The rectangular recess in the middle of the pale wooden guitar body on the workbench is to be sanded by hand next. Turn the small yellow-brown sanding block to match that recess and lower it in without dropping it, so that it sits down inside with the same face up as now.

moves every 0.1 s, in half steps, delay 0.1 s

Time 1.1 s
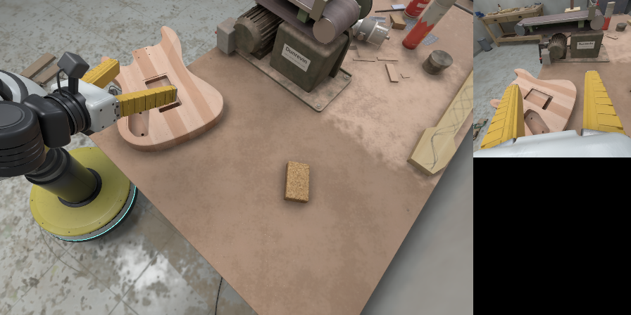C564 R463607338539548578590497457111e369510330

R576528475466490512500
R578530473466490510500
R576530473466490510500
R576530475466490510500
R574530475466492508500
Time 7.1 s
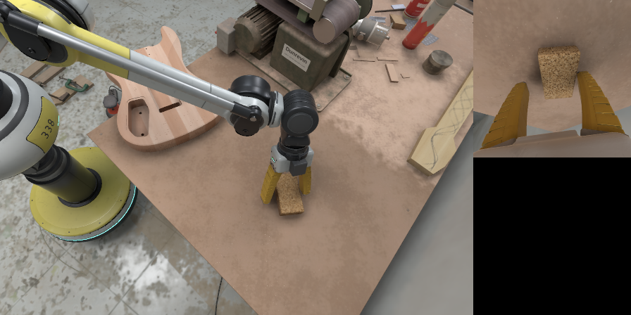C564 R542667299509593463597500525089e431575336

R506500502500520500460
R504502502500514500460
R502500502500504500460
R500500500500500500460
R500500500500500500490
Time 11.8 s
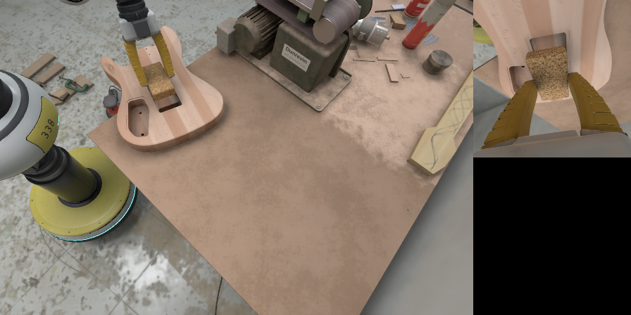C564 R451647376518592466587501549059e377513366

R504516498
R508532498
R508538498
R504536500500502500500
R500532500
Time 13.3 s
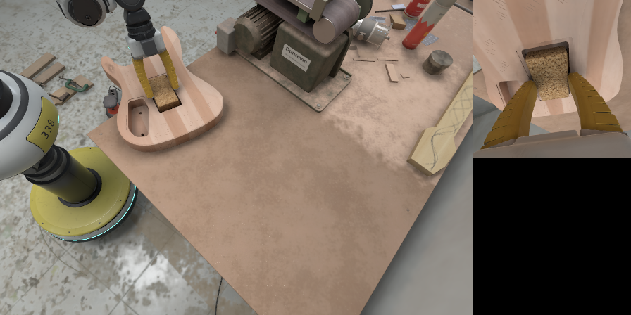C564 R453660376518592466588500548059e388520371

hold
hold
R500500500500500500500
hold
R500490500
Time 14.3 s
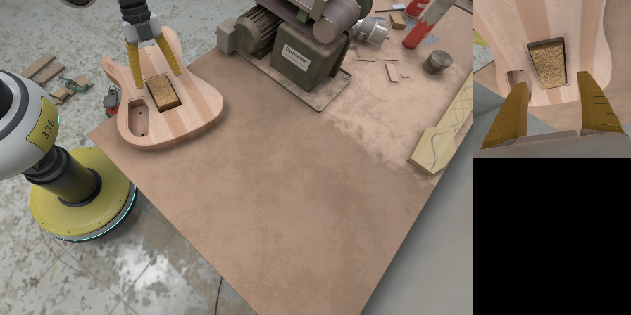C564 R452647378518593467588501548089e380514367

R486428528
R490452522
R494472514
hold
R500498502
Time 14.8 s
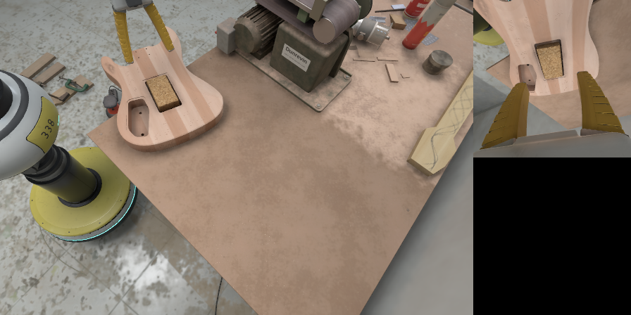C564 R448632383518593467588500548089e366508362

hold
hold
hold
hold
hold
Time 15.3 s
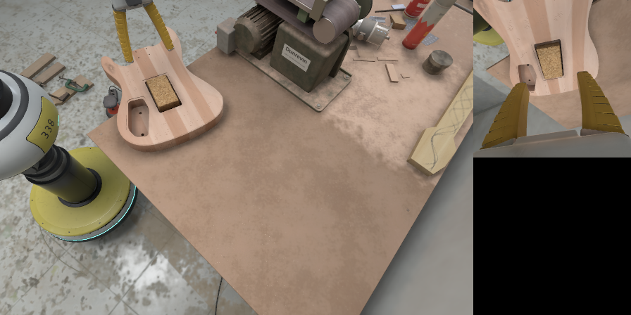C564 R449632384518593467588500548089e366508362

hold
hold
hold
hold
hold
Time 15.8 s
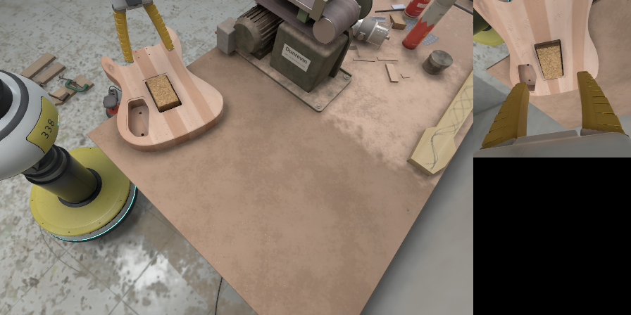C564 R449632384518593467588500548089e366508362

done
